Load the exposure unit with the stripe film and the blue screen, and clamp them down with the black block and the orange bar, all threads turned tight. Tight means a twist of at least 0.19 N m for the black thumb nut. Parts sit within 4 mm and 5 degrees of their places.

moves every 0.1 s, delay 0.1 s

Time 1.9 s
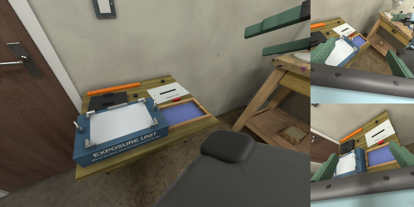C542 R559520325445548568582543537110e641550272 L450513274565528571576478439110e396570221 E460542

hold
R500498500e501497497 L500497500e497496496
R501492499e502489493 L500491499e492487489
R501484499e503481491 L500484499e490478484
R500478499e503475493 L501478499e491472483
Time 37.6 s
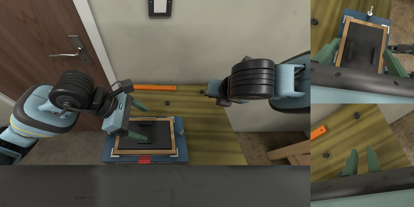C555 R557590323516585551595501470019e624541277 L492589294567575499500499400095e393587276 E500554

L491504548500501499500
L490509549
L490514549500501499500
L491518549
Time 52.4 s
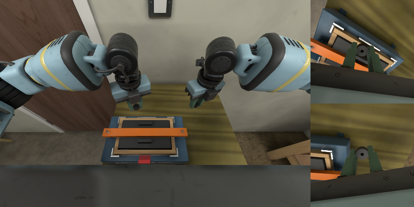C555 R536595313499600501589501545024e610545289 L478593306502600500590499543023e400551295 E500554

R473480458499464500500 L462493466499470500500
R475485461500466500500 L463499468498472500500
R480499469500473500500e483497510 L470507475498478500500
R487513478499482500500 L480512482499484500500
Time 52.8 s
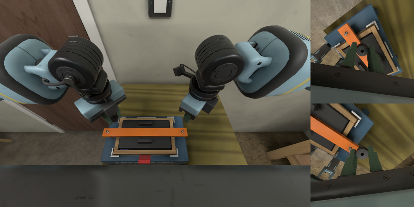C555 R525589294499600501552500586024e603542294 L461591291502600499562499578023e385551286 E500554

R493517489499490500500 L490514490500491500500
R498514496 L497512497
R500507499 L499507500
R500502500
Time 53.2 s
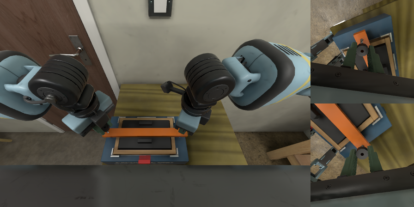C555 R523594291499600500544501590024e601545295 L458596289502600499556500583023e381553282 E500554

hold
hold
R501502500 L499502501
R502505499 L497504501500500501500
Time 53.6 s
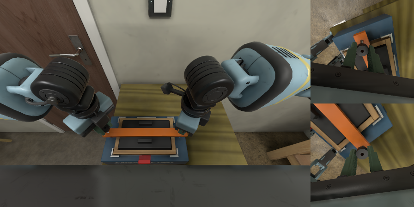C555 R523595291499600500544500590024e601545295 L458596289502600499556500583023e381554282 E500554

R502507499 L497506501
R502507499500500499500 L498507500
R501506500 L499507500
R500505500 L500506500
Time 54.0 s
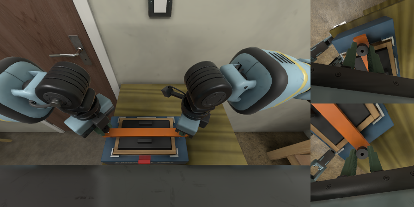C555 R524598291500600500544500590024e601547294 L457599289501600499556500583023e381555281 E500554

R500503500 L500504500
hold
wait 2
R500502500 L500501500
R500503500 L500503500
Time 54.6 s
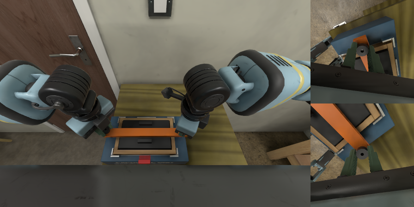C555 R524598291500600500544500590024e601547294 L457600289501600499556500583023e380556281 E500554

R500504500 L500504500
R500503500500503500500 L500503501500503501500
R500502500500522500500 L500502501500522501500
R500502500500542500500 L500502501500542500500e499496500
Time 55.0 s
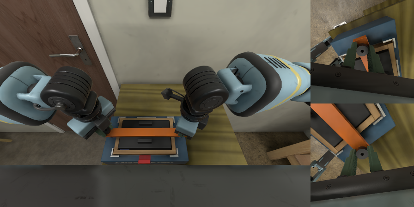C555 R524600291499600500549500587024e601548294 L457601289501600499560500580023e381556281 E500554

R500502500500552500500 L500502501500552500500
R500502500500553500500e500500500 L500502501500553500500
R500502500500554500500 L499502501500554500500
R500502500500554500500 L499502501500554500500
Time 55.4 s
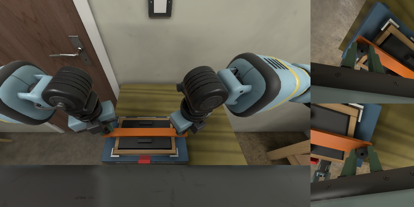C555 R523600291499600500598501520024e601549294 L457601289501600499600499507023e380555281 E500554

R500502500500554500500 L499502501500554501500e501497501
R500502500500554500500 L499502501500554500500
R500502500500554500500e500501500 L499502501500554500500
R500502500500553500500 L499502501501553500500
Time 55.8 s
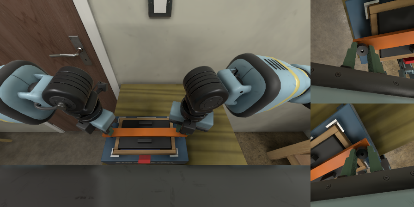C555 R523600291499600500583501444024e601550294 L457601289501600499575498434023e380554282 E500554

R500502500500554500500 L499502501501554500500
R500502500500554500500 L499502501500554500500e500497500
R500502500500554500500 L499502501500554501500
R500502500500553500500e500501500 L499502501501553500500
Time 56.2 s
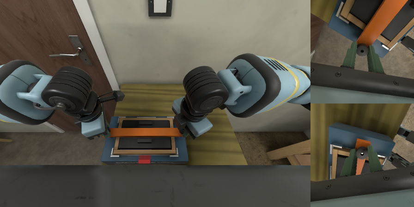C555 R523600291499600500528501404024e601551294 L457601289501600499515499401023e380553282 E500554

R500502500500554500500 L499502501500554500500
R500502500500554500500 L499502501500554501500
R500502500500554500500 L499502501501554500500e499497499
R500502500500554500500 L499502502501554500500
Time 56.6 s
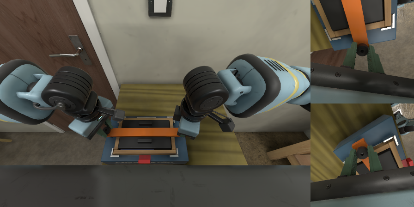C555 R523600291499600500443500418024e601552294 L457601289501600499433500426023e380552281 E500554

R500502500500554500500e501503499 L499502502501554500500
R500502500500553500500 L499502502501553500500
R500502500500554500500 L499502502501554500500
R500502500500554500500e501502500 L499502502501554500500
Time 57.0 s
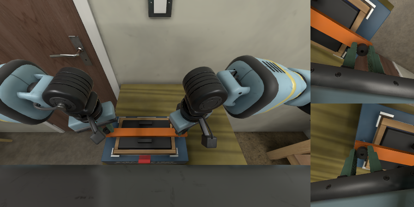C555 R523600291500600500404500473024e601554294 L457602289501600499401501486023e380552282 E500554

R500502500500554500500 L499502502501554500500
R500502500500554500500 L499502502501554500500e499496500
R500502500500554500500 L500502502501554500500
R500502500500550500500e501503499 L500502502500550500500
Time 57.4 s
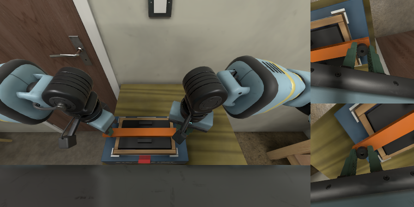C555 R523600291500600500419500559024e601554294 L457601289501600499428502569023e380551282 E500554

R500502500500532500500 L500502502500532500500
hold
hold
hold
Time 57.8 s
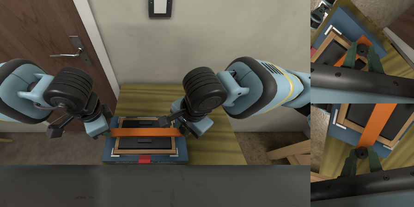C555 R524600291500600500439500579024e601555294 L457602289501600498450502586023e380551282 E500554

R500502500500500500510 L500502502501500500510
R500502500500500500507 L500502502501500500508
hold
L500501500
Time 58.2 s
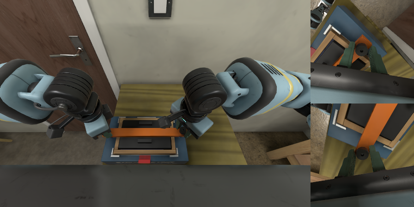C555 R524601291500600500439500579031e601555294 L457602289501600499450501586031e380551281 E500554

R500500500500488500500 L500500499500488500500
R500500500500466500500 L500500500500466500500
R500500500500450500500 L500500500500451500500
R500500500500445500500e501495501 L500500500500446500500e499500500
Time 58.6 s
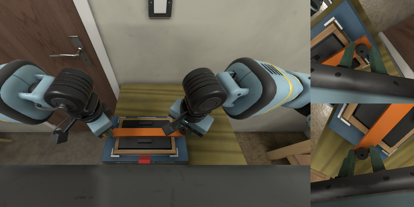C555 R524601291500600500411499546031e601555294 L457602289500600499418501558031e380552282 E500554

R500500500500445500500 L500500500500445499500
R500500500500445500500 L500500500500445499500
R500499500500445500500 L500500500500444500500
R500500500500445500500 L500500500500444500500e502499501
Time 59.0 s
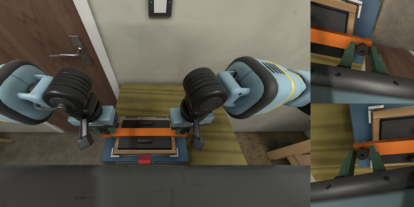C555 R524600291499600500410500457031e601553294 L457602289501600499405500469031e380553281 E500554

R500500500500444500500 L500500500500444500500
R500500500500444500500e500495500 L500499500500445500500
R500500500500445500500 L500500500500445500500
R500500500500445500500 L500500500500445500500
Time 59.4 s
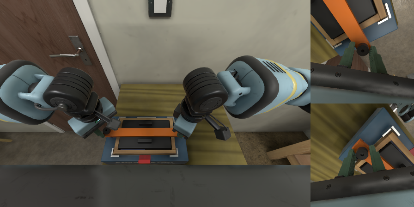C555 R524601291499600500471500404031e601552294 L457602289500600499458499409031e380553282 E500554

R500500500500445500500 L500500500500445500500
R500500500500445500500 L500500500500445500500e499500500
R500500500500445500500 L500500500500444499500
R500500500500445500500e500495501 L500500500500445500500
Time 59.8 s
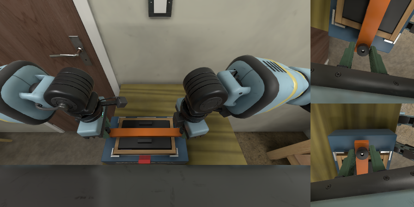C555 R524600291499600500550500413031e601551294 L457602289501600499538499408031e380553281 E500554

R500500500500445500500 L500500500500445500500
R500500500500445500500 L500500500500445500500e500500500
R500500500500444500500 L500499500500445500500
R500500500500444500500 L500499500500445500500
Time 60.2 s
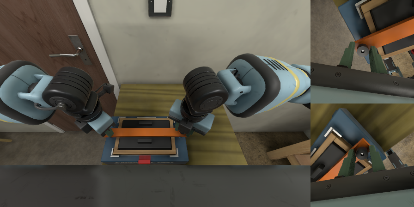C555 R523600291499600500598501479031e601550294 L457602289501600499594499465031e380554281 E500554

R500500500500445500500 L500500500500444500500
R500500500500445500500e500496500 L500500500500445500500e500501500
R500500500500447500500 L500501499500448500500
R500500500500452500500 L500500500500452500500
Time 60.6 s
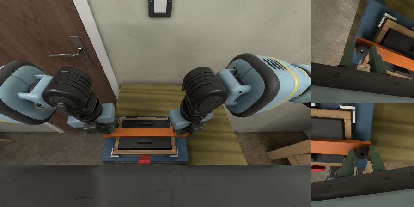C555 R524600291500600500584500555031e601549294 L457602289501600499591499542031e380555281 E500554

R500500500500459500500 L500500500500458500500
R500500500500466501500 L500500500500466500500
R500500500500474501500 L500500500500475500500e500498500
R500500500500482500500 L500500500500481500500
